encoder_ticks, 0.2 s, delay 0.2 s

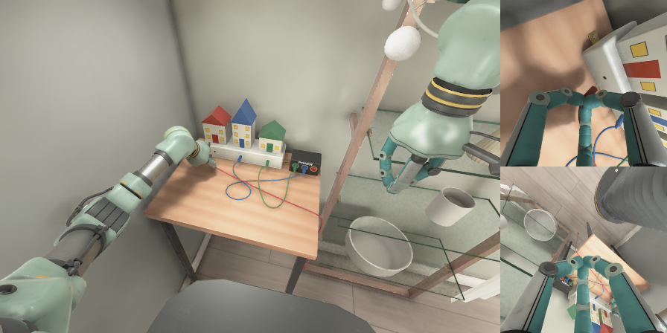R joints 112 41 -86 115 -111 124 114, 409 -179 329, 0 -1 -100, -14 99 -1, 0, tips 0 -9 147, 6 2 148, -7 2 147. L joints 46 33 -35 75 60 -78 -141, 701 318 44, 60 -5 -80, 80 -4 60, 2, tips 0 8 130, 9 -2 133, -9 -2 133. Torso joints 371. Base. Head 12 43. Camera 106 18 611, 71 15 -69, 21 -98 0
3325,2518,1071,3354,790,3463,3350,0,0,-9,147,6,2,148,-7,2,147,2577,2419,1650,2896,2727,1160,448,2,0,8,130,9,-2,133,-9,-2,133,371,0,0,2048,2186,2538

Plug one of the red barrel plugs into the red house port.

3327,2516,1070,3352,790,3466,3349,0,0,-4,145,1,-1,145,-1,-1,144,2584,2407,1645,2865,2703,1195,420,0,0,5,127,-5,3,123,5,3,123,371,0,0,2048,2185,2538
